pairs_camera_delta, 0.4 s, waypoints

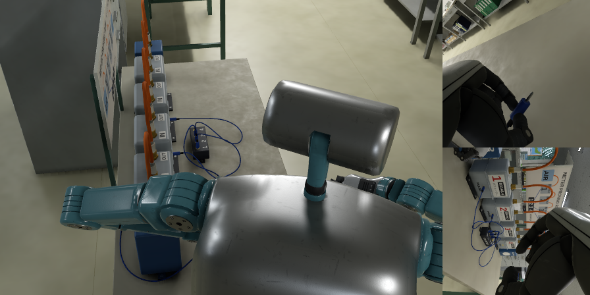R 338 106 1358, -5 4 100, -95 -30 -3, 13, tips 18 28 106, 17 67 107, 7 44 74. L 3 299 1441, -5 75 66, -59 51 -62, 1, tips 19 -35 106, 19 -57 107, 6 -46 63. Base. Camera 1204, -1 -78 -63

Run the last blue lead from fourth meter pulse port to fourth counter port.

R: position x=+2 y=+0 z=+1 rotation rx=+0.0 ry=-0.1 rz=+0.1 grip=+1 thumb thumb_x=+0 thumb_y=+0 thumb_z=+0 index index_x=+0 index_y=-1 index_z=+0 middle middle_x=+0 middle_y=+0 middle_z=+0 | L: position x=+1 y=+0 z=+0 rotation rx=+0.0 ry=-0.1 rz=+0.1 grip=-1 thumb thumb_x=+1 thumb_y=-7 thumb_z=-3 index index_x=+1 index_y=+7 index_z=-4 middle middle_x=+0 middle_y=+0 middle_z=+0 | base forward=+33 left=-65 turn_left=+2.6
